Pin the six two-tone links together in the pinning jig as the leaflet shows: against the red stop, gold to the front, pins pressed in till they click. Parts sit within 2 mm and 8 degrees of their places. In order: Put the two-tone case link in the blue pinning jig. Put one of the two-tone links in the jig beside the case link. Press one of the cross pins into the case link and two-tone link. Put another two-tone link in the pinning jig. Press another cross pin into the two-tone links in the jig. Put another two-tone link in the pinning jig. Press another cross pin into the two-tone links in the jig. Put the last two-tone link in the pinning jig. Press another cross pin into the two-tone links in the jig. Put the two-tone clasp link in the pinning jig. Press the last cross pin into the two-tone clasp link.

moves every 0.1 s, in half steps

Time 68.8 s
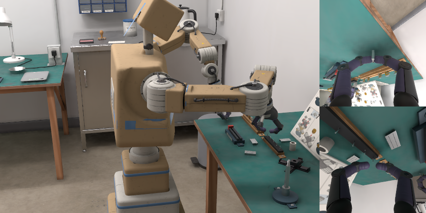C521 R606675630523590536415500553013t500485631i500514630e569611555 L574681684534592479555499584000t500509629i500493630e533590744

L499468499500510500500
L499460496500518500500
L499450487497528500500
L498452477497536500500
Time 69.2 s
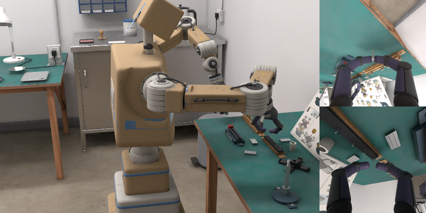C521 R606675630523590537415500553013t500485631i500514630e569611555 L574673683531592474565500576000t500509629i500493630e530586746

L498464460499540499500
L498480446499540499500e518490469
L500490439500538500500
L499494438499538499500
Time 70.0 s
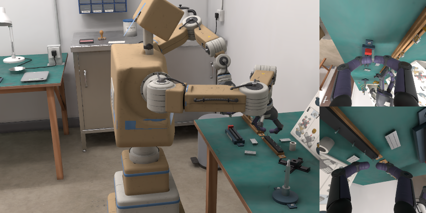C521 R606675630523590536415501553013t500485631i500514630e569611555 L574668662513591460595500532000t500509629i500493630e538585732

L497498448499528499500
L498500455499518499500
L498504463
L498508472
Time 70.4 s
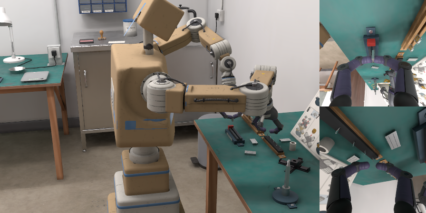C521 R606675629523590536415500553013t500485631i500514630e569611555 L574669651506591458599500514000t500509629i500493630e542586724

L498510483
L499510490
L499508496
L497504500
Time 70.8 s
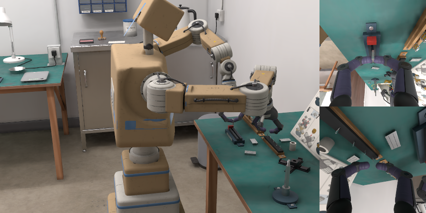C521 R606675629523590537415500553013t500485631i500514630e569611555 L574672647506590458599500514000t500509629i500493630e543588722

L497502500
hold
hold
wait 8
L496504501504504504500
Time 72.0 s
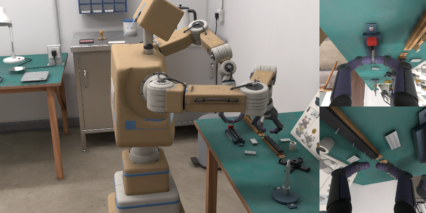C521 R606675629523590537415500553013t500485631i500514630e569611555 L574672647506590458599500514000t500509629i500493630e543588722

L494512503507506510500
R497498500 L494514500e506502478
L496514501
L496512501
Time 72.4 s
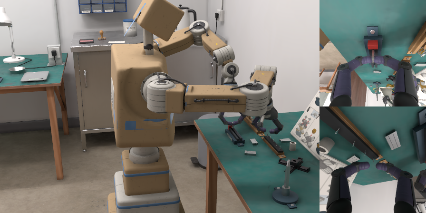C521 R606675629523590537415500553013t500485631i500514630e569611555 L573675647501592460599504512000t500509629i500493630e544588719

L499512501
L499512501
L497512500
L497506503
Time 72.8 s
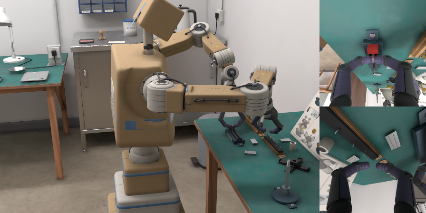C521 R606675629523590537415500553013t500485631i500514630e569611555 L573678647501592460599504512000t500509629i500493630e545590719

L497500506
L497498506
L497496506
hold
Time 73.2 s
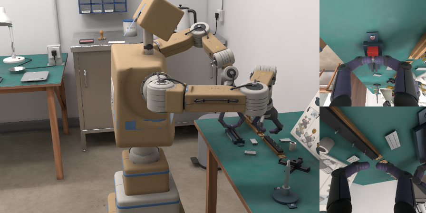C521 R606675629523590537415500553013t500485631i500514630e569611555 L573679648501592460599504512000t500510629i500493630e545590720

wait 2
L497498503t500494497i500509495
Lt500500499i500501500
Lt500502500i500498500
Lt500504500i500496500
Lt500505500i500493499
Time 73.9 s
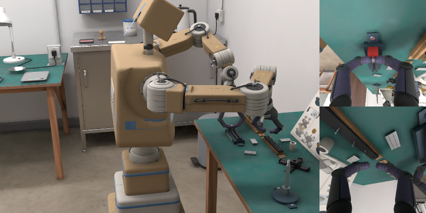C521 R606675629523590537415500553013t500485631i500514630e569611555 L573679649501592461599504512004t500512629i500491630e545590720

Lt500506501i500494500
hold
Lt500501501
L499492499
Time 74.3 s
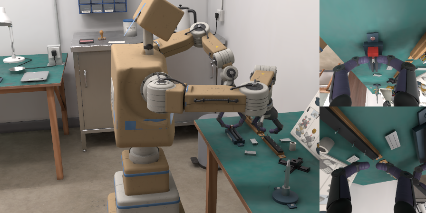C521 R606675629523590537415500553013t500485631i500514630e569611555 L573679649501592460599504512015t500517630i500485630e545590720

L499486499
L497472500t500499500
L497458503
L505454514
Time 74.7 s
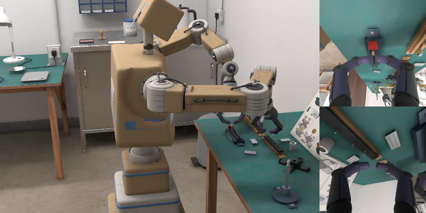C521 R606675629523590537415500553013t500485631i500514630e569611555 L573673649501592460599504512014t500516630i500485630e544587720

L519456534t500499500
L533468557501500499500
L544484577500498497500
L548496587
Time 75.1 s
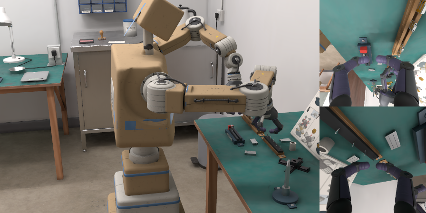C521 R606675629523590537415500553013t500485631i500514630e569611555 L581668662503592460599503513013t500515630i500485630e541584726

L550498590499498499500
L550498590500498497500
L552498589
L546504580500500497500
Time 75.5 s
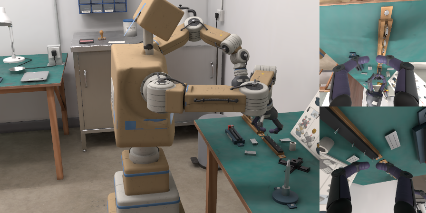C521 R606675630523590536415500553013t500485631i500514630e569611555 L593668681504591460599502513013t500515630i500485630e539586732

L539514570499500496500
L527528552500498497500
L514538526
L503538506
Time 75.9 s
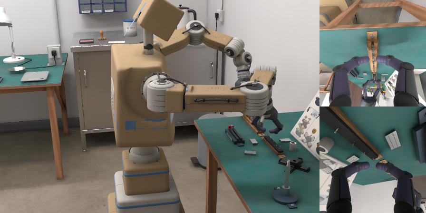C521 R606675630523590536415501553013t500485631i500514630e569611555 L598673690505591459599501514013t500515630i500485630e540590733

L499530499
L496520498
L496512498
L497506500
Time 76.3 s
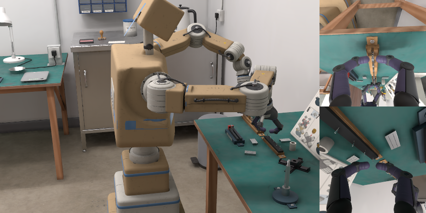C521 R606675630523590536415500553013t500485631i500514630e569611555 L598679690505591460599501514013t500515630i500485630e541594733

L499500499
hold
hold
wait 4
Lt500495500i500505500
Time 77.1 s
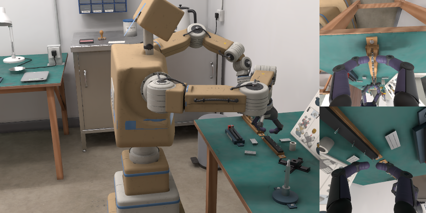C521 R606675630523590536415500553013t500485631i500514630e569611555 L598679690505591460599500514013t500515630i500485630e541594733

hold
Li500505500
Lt500496500i500505500
Li500505500
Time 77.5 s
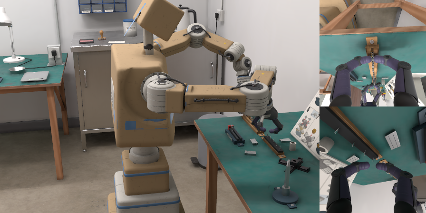C521 R606675630523590536415500553013t500485631i500514630e569611555 L598679690505591460599500514003t500510630i500490631e541594733

Lt500500498i500503498
Lt500496495i500510493
Lt500491492i500516488
L497494500t500489492i500517488
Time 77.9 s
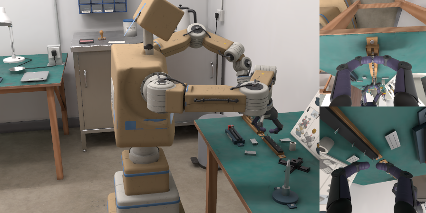C521 R606675630523590536415500553013t500485631i500514630e569611555 L598679690505591460599500514000t500509628i500492629e541594733

L497488500t500489494i500517489
L499478499
L499468499
L493462490i500518488
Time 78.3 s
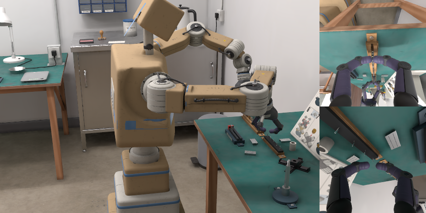C521 R606675630523590536415500553013t500485631i500514630e569611555 L598675690506591460599500514000t500508629i500492630e540592733

L485456476
L473464454
L463482433
L455494418
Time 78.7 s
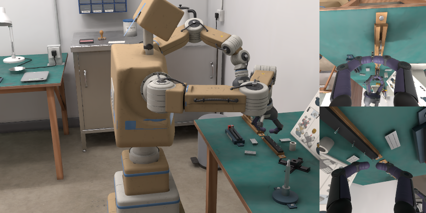C521 R606675630523590536415500553013t500485631i500514630e569611555 L592669679506591460599500514000t500508629i500492630e539588733

L454498414
L454498414
L452498413
L454498417
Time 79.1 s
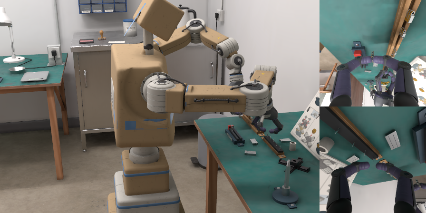C521 R606675629523590537415500553013t500485631i500514630e569611555 L583669661506591460599500514000t500508629i500492630e541587728

L459496426
L465498434
L470498446
L474500456
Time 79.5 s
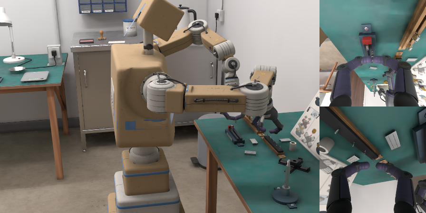C521 R606675629523590537415500553013t500485631i500514630e569611555 L576669647506591460599500514000t500508629i500492630e543588721

L480506467
L486508480
L493508490499500499500
L497504497
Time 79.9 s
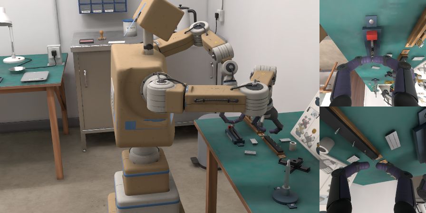C521 R606675629523590537415500553013t500485631i500514630e569611555 L574671644506591460599500514000t500508629i500492630e545589718

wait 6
L499498501
hold
hold
hold
Lt500490494i500518487
hold
hold
R496504501 L496504501503502503500
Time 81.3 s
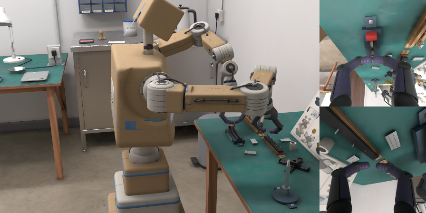C521 R606675629523590537415500553013t500485631i500514630e569611555 L574672644506591459599500514000t500509629i500492630e545589718

R496510501 L496512501503504506500
R497514500 L497516500503502506500
R497514500 L497516500
R497512500 L497514500
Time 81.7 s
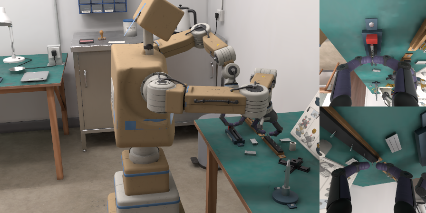C521 R606678630523590537415500553013t500485631i500514630e569613555 L574675644502592461599503513000t500509629i500492630e546591716

R497508500 L497512500
L497510500
L497510500
L497506503
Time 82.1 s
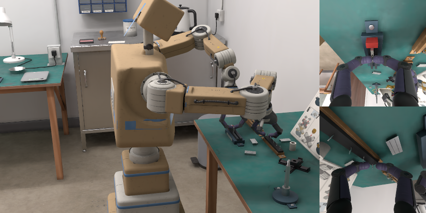C521 R606680630523590537415500553013t500485631i500514630e569614555 L574678644502592461599503513000t500509629i500492630e546593716

L497502508
L496498510
L496498510
L497498508
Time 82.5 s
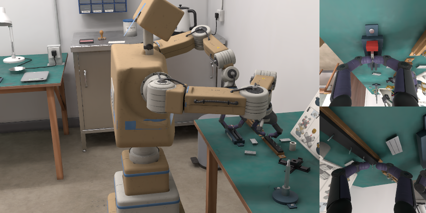C521 R606680630523590537415500553013t500485631i500514630e569614555 L574678645502592461599503513000t500509629i500492630e546593718

L497498508
Le499492499
hold
hold
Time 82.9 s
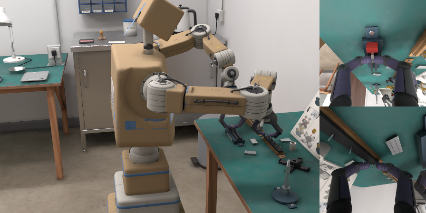C521 R606679629523590537415500553013t500485631i500514630e569614555 L574678646502592461599503513000t500509629i500492630e546592718

Li500519486
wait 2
Rt500505499i500495500 Lt500495497i500510493
Lt500499500i500501500
Rt500505500 Lt500502500i500498500
Rt500503500i500495500 Lt500504500i500496500
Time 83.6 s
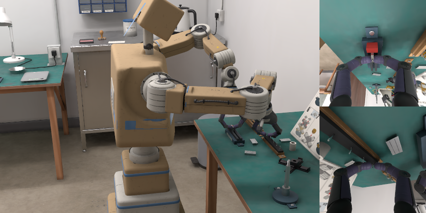C521 R606680629523590537415500553005t500489630i500511630e569614555 L574678646502592461599503513001t500509630i500491630e546592718

Rt500503500i500495500 Lt500505500i500496500
Rt500503500i500495500 Li500497500
Rt500504500 Li500497500
Rt500501499i500497498 Li500498500
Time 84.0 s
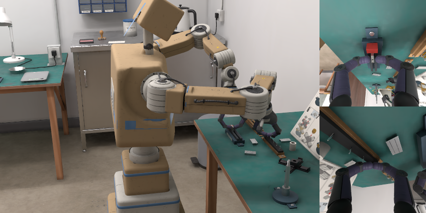C521 R606680630523590537415500553000t500493630i500506631e569614555 L574679646502592461599503513010t500514630i500487630e546592718

Rt500504497i500493495 L497492500
Rt500507495i500488492 L497484500
R497494500t500508495i500487492 L499474501
R497488500 L499462501
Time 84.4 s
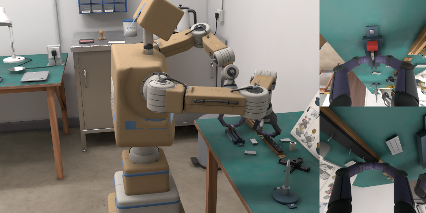C521 R606679630523590537415500553000t500493630i500506630e569614555 L574676646502592461599503513012t500514630i500486630e545590718

R497478500 L507456510
R497468500 L523456527499500499500
R493458504t500508494e501466507 L541468546
R484448510e501452510 L555484561497500497500
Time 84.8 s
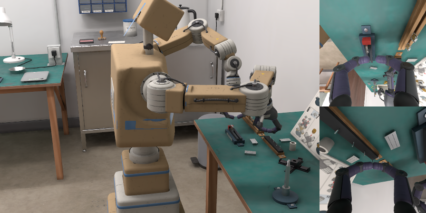C521 R606674630523590537415500553000t500493630i500506631e569610555 L579668651503592460599502513012t500514630i500486630e543586721

R464454520e500450511 L562494571
R437472533e500462520 L563498572497498497500e500508506
R418490542e501478530 L561500569e503514503
R414494546e499476537 L557498562499498496500
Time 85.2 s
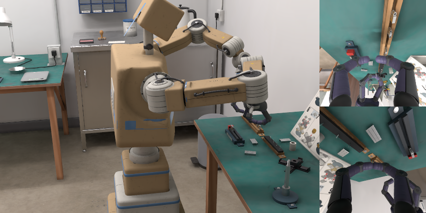C521 R595668636524590537415501553000t500493630i500506631e569602559 L592668666504591459599501514012t500514630i500486630e542587725

R417498543e498476544 L544508549
R423498538e498482541 L529522533
R433500534e495480544 L515528516
R446502527e495484535 L503526506
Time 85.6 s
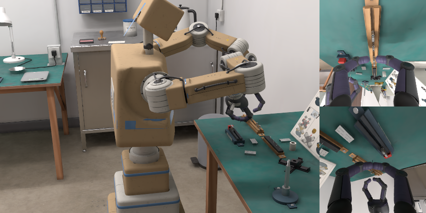C521 R579668645524590536415501553000t500493630i500506631e568597568 L600672673505591458599501514012t500514630i500486630e544591724

R459506520e497494528 L499518501
R474512511 L497512500
R486514505500498503500 L499506499
R493510501
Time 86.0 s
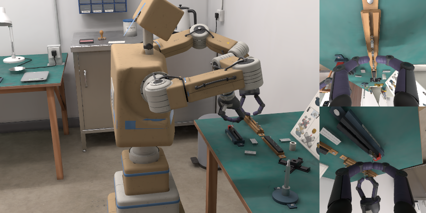C521 R573671648523590536415500553000t500493630i500506631e568596572 L600675674506591458599500514012t500514630i500486630e544593724

R497504500
hold
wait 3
R497498497
L497496497
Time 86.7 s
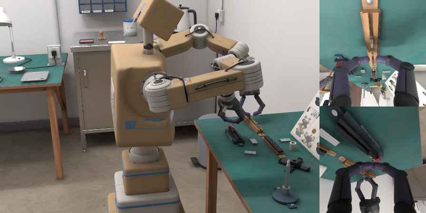C521 R573671648522590537415500553000t500493630i500506631e568597572 L600675674506591458599500514012t500514630i500486630e544593724

R499498499
R499498499
hold
L496498498
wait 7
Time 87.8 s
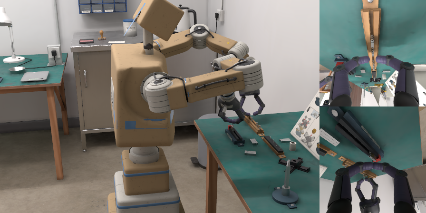C521 R573672648522590536415500553000t500493630i500506631e568597572 L600675674506591458599500514012t500514630i500486630e544593724

R499500499503502497500 L497502500
R497502500 L497508500
R497504500503500497500 L499512499
R500502500 L499514499
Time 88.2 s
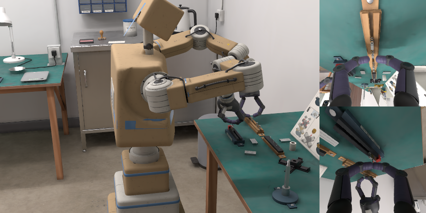C521 R573673648524589538415500553000t500493630i500506631e568598572 L600678674506591458599500514012t500514630i500486630e545594724

R499504499 L497512500
R499504499 L497506500
hold
hold
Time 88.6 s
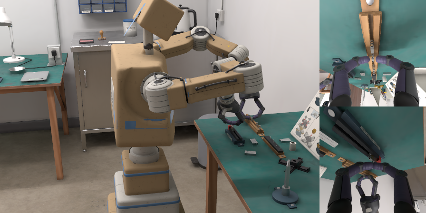C521 R573673648524589538415500553000t500493630i500506631e569599572 L600679674506591458599500514012t500514630i500486630e545596724

hold
R499502499
R497508497
R497512497
